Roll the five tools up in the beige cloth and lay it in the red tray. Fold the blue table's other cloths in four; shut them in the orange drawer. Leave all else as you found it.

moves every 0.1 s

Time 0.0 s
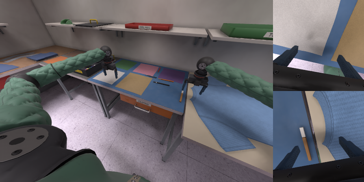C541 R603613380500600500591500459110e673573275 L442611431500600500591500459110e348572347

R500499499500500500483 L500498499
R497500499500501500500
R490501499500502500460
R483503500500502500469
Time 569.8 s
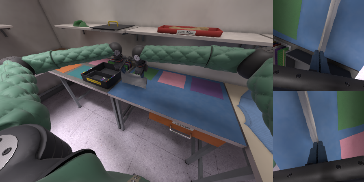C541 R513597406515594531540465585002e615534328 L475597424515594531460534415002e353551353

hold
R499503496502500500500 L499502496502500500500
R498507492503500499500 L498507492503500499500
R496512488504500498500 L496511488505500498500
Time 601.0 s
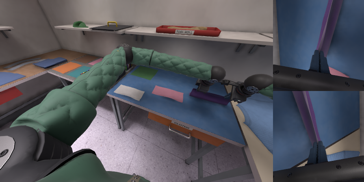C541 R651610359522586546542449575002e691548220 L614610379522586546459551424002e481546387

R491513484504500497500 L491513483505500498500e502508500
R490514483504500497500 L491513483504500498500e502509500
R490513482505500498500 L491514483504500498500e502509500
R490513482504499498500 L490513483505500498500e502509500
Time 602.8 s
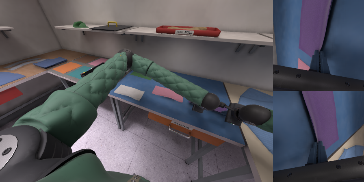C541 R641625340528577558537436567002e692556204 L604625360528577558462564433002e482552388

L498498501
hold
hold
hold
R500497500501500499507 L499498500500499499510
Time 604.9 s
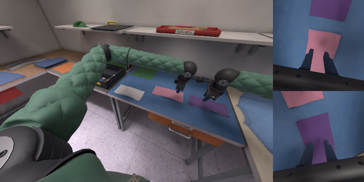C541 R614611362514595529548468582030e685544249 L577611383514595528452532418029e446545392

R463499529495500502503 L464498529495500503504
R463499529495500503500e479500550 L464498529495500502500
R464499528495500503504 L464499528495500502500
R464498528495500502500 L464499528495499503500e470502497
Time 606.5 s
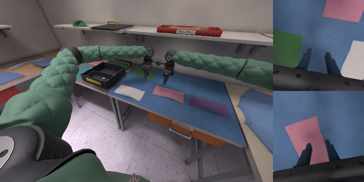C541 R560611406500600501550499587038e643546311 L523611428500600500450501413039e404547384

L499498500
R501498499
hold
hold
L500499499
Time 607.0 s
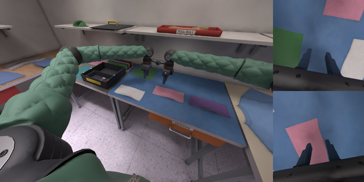C541 R559611407500600501550500587038e643546311 L522611428500600500450500413039e403547384

R501499498 L501499498
L502499498
R502498498
hold
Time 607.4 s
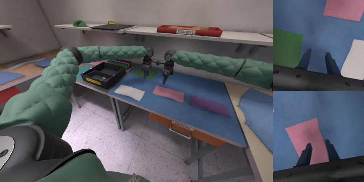C541 R560611407500600501550499587038e643546311 L523611428500600500450500413039e404547384

hold
hold
B501503500
B504512500
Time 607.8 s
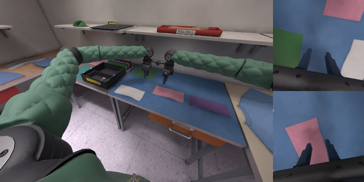C541 R560611407500600501550499587038e643546311 L522611428500600500450501413039e403547384

B507524500
B511535500
B514544501
B515548501
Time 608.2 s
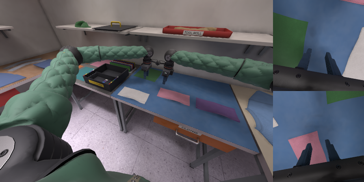C541 R559611407500600501550500587038e642546312 L522611429500600500450500413039e403547384

B516550501
B515547501
B512540501
B508529501
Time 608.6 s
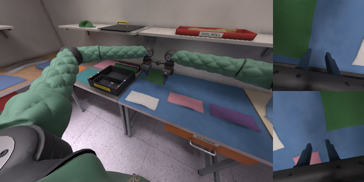C541 R560611406500600500550500587038e644546310 L523611428501600500450500413039e405547383

B505516501
hold
hold
hold
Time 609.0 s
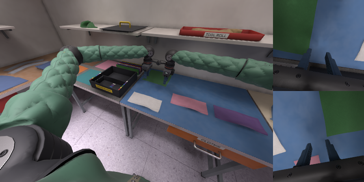C541 R560611406500600501550499587038e644546311 L523611428500600501450501413039e404547384

hold
hold
hold
hold
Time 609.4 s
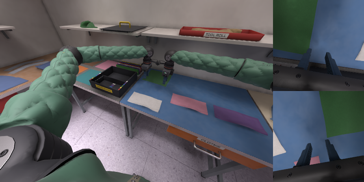C541 R560611407500600501550500587038e643546311 L522611428500600500450500413039e404547384

hold
R503500507 L503499507
R506501516 L506501516
R510502525 L510503525
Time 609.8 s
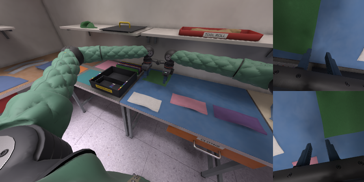C541 R561611410500600501550500587038e642547313 L524611432500600500450500413039e406548385

R513503531 L514503531
R514503534e478507516 L515502534e533503509
R515502535e476506517 L515501535
R514501534e474507518 L515500534
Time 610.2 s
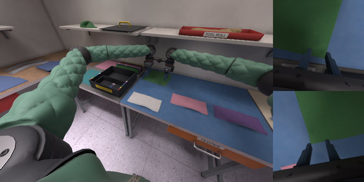C541 R566613424500600500550500587038e635548317 L529613446500600500450500413039e416548387

R514502533 L515501533
R513502531 L514501531
R512503527 L511502527
R509501520 L509501521
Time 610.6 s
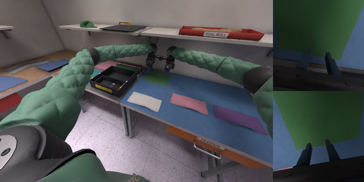C541 R572615438500600500550500587038e626550323 L535615459500600500450500413039e428550389

R506500513500500500500 L507499513
R504498506 L503498506
R501498501
hold
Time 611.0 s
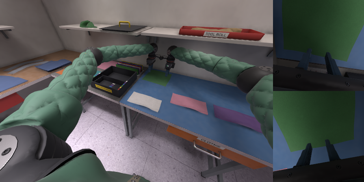C541 R573615442500600500550501587038e623551324 L536615463500600500450500413039e432550390

hold
L501498499
hold
R500498499
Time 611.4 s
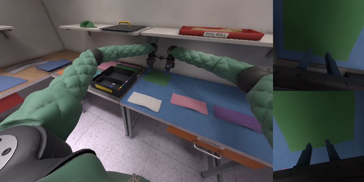C541 R573615442500600500550500587038e623551324 L536615463500600500450500413039e432550390

R499498499 L500497499
R499498499
hold
hold
R501502499 L501502499
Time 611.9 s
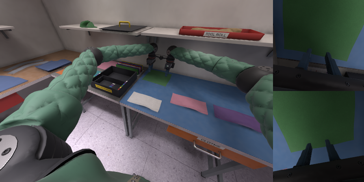C541 R573615442500600500550500587038e623551325 L536615463500600500450501413039e432550390

R501506499 L500506499
R500510499 L500510498e512508502
R501512500500499500500 L500512498500499501500
R501513499 L501513498
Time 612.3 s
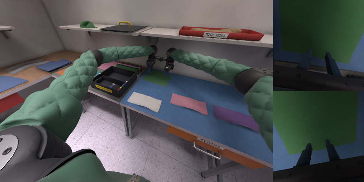C541 R573620442500600500549500587038e622553325 L536620463500600500451500413039e432552390

R501515499500499500500 L500514498500499500500
R500513499 L500512499
R500510499e489511505 L499511499
R500507498e489508506 L500508499
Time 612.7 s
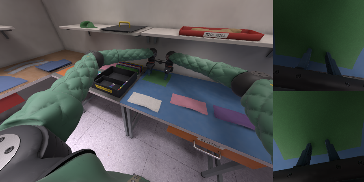C541 R573626443500600500549500587038e622556325 L536626463500600500451500413039e433555390

R501504498 L500504499
L500501499500500500497
hold
R500502499500500500500
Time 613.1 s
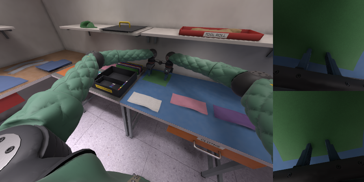C541 R573627443500600500549500587038e622556326 L536627463500600500451500413036e433556390

hold
hold
hold
R501501498500500500496 L500501499500500500495
hold
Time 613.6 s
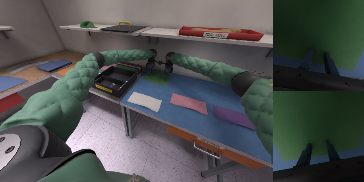C541 R573627443500600500549500587038e621556326 L536627464500600500451500413032e433556390

hold
R500501498500500500497
hold
hold
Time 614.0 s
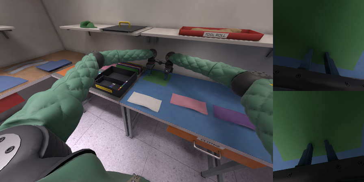C541 R573627443500600500549500587032e622556326 L536627464500600500451500413032e433556390

R501501499500500500496 L500501498500500500494
hold
R501501498500500500497
hold
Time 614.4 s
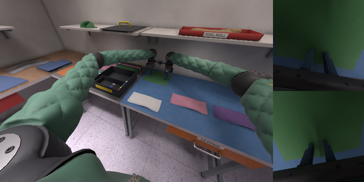C541 R573627443500600500549500587027e622556326 L537627463500600500451500413026e433556390

R501501498500500500496 L500501499500500501494
hold
R500501499500500500497
hold
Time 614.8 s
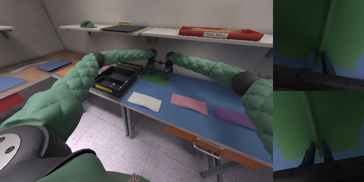C541 R573627443500600500549500587021e622556326 L537627464500600500451500413021e433556390

R500501498500500500496 L500501499500500500494
hold
R501501498500500500497 L500501498
hold
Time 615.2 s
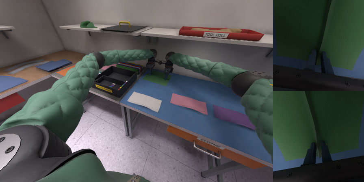C541 R573627443500600500549500587015e622556326 L537627464500600500451500413015e433556390

R501501499500500500496 L500501498500499500495
hold
L500501498500500500500
hold
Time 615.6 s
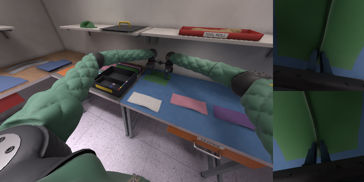C541 R573627443500600500548500587011e622557326 L537627463500600500452500412010e433556390

R500501498500500500497 L500501499500500500497
L500501499500500500497
R501501498500500500497
hold
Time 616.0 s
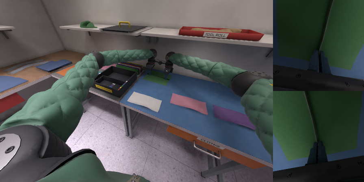C541 R573627443500600500548500587002e622557326 L537627464500600500452500412005e433556390

L500501499500500500495
hold
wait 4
R500496498502500499500 L500496498502500500500
R500491497503500499500 L499490497503500499500
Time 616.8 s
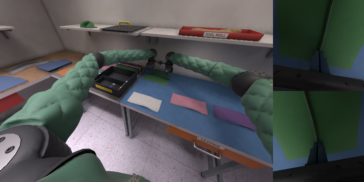C541 R573626443500600501548499587002e622556325 L537626463500600501452501412002e433556390

R499482495505500498500 L499482495505500497500e495494500
R499476494507500497500 L499476494507500496500
R498475493507500496500e504488497 L498473493507500497500
R498476493507500496500e503487498 L498475493507500497500
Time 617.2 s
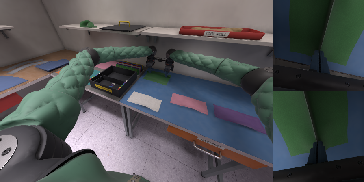C541 R573618441505599510548489587002e627550322 L536618461505599510452511413002e425550389

R497478491507500497500 L497479491507500497500
R497482488507500497500 L496482488507500496500
R496481486507500497500 L496480486507500496500
R495481485507500497500 L495480485507500496500
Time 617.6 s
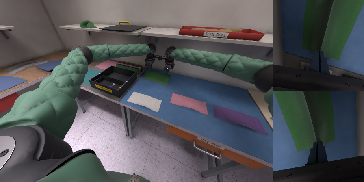C541 R571610437509598520547478585002e633544318 L534610457510598520453522415002e416547387

R496481485507500497500 L495481485507500497500
R495482485506500497500 L495482485507500497500
R496483485506500497500e504492497 L495482485506500497500
R495483484506500497500e504489496 L495483484506500497500
